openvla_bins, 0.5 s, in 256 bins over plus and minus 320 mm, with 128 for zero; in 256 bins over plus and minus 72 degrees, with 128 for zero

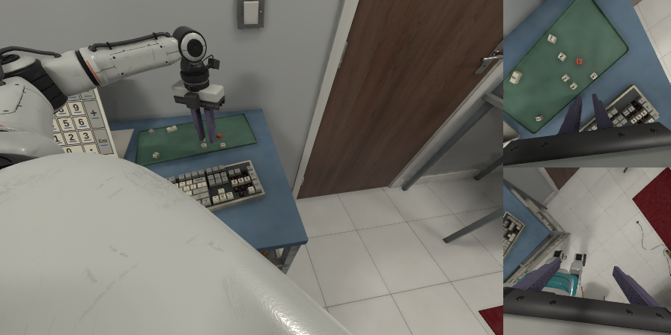R 311 67 36, 0 66 75, 75 50 -43, 128. L -141 -97 630, -1 69 72, 95 22 -21, 26. Base. Head 41 49. Camera 1337, 0 -66 -75

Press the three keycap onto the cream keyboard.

128 128 128 128 128 128 255 114 118 153 132 98 94 51 128 128 128 128 128
